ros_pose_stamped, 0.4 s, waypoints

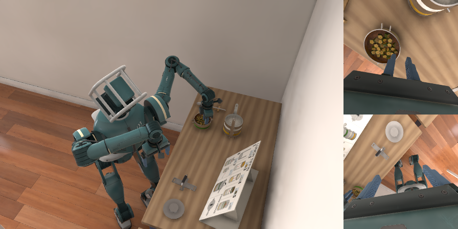R 351 24 328, 0 0 -100, 0 -100 0, 110. L 146 496 101, 0 -1 -100, 93 -38 1, 26. Base. Camera 1081 -361 1527, -57 37 -74, 55 83 -1
right_pose: {position: {x: 0.3515, y: 0.0242, z: 0.3278}, orientation: {x: -1.000, y: 0.000, z: 0.000, w: 0.001}}
right_gripper: {position: 0.1100}
left_pose: {position: {x: 0.1456, y: 0.4963, z: 0.1008}, orientation: {x: 0.830, y: 0.558, z: 0.000, w: 0.004}}
left_gripper: {position: 0.0260}
base: {forward: 0.0000, left: 0.0000, turn_left: 0.000}

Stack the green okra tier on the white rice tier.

right_pose: {position: {x: 0.3515, y: 0.0241, z: 0.3277}, orientation: {x: -1.000, y: 0.000, z: 0.000, w: 0.001}}
left_pose: {position: {x: 0.1423, y: 0.4956, z: 0.0499}, orientation: {x: 0.838, y: 0.546, z: -0.002, w: 0.004}}
base: {forward: -0.0001, left: -0.0002, turn_left: 0.000}
